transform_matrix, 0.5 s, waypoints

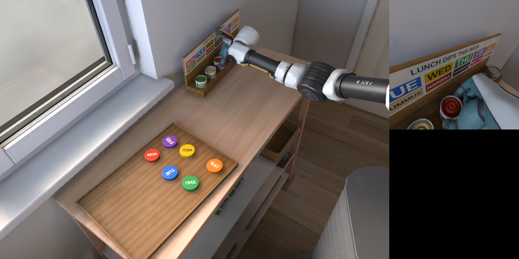R 545 -725 55, 45 3 -89, 8 -100 0, 26, tips 14 18 124, 15 72 125, 7 45 63, -10 43 56, -22 42 51. Base. Camera 403 375 848, 17 -66 -74, -98 -16 -8
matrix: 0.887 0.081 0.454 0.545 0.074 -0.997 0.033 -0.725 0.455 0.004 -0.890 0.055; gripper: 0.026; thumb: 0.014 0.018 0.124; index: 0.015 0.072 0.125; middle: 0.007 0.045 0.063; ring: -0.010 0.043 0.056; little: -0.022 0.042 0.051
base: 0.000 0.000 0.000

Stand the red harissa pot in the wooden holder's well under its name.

matrix: 0.890 0.081 0.449 0.545 0.074 -0.997 0.033 -0.725 0.450 0.003 -0.893 0.051; gripper: 0.011; thumb: 0.015 0.029 0.122; index: 0.017 0.060 0.123; little: -0.021 0.041 0.051
base: 0.000 -0.001 0.000
